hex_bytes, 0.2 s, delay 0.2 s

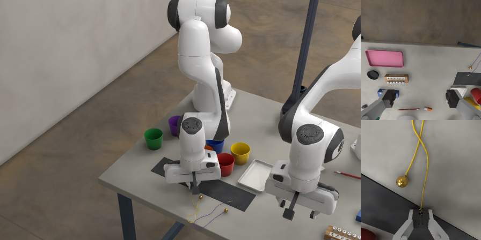R 12 1332 1342, 0 100 0, -100 0 -9, 4. L 311 1121 1027, 0 100 0, -87 0 49, 80. Camera 2197, -2 61 79, 100 3 0

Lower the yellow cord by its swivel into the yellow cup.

85E7CB5AE7FD80E8BAFFF8007FF800800800800000
